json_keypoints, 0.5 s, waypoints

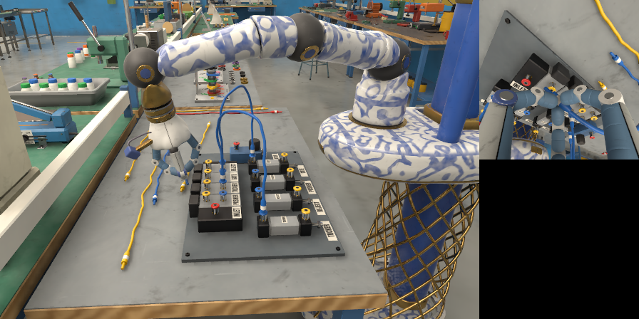R 595 241 929, -20 -12 -97, 24 -97 7, 8, tips 0 -11 129, 11 4 132, -13 5 132. Base. Camera 497 931 1309, -4 -89 -45, -100 5 -1
{"arm": {"points": [619.4, 255.6, 1046.0, 592.0, 254.5, 928.4, 598.7, 227.4, 930.4], "thumb": [0.0, -10.9, 128.5], "index": [10.7, 4.3, 132.4], "middle": [-12.5, 5.4, 131.9]}, "base": [0.0, 0.0, 0.000]}

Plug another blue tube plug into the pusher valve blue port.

{"arm": {"points": [544.1, 330.0, 1033.8, 541.8, 257.0, 938.0, 545.5, 242.4, 951.2], "thumb": [0.0, -10.4, 129.6], "index": [3.8, 3.1, 127.4], "middle": [-5.7, 3.7, 127.5]}, "base": [0.0, -0.1, 0.000]}
